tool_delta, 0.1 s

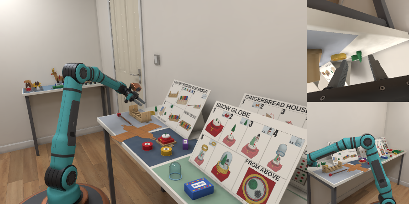R -109 493 1763, 77 54 -32, 39 0 92, 47. Camera 1366, -1 26 96, 100 4 0

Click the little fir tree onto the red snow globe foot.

R493500511502501501500
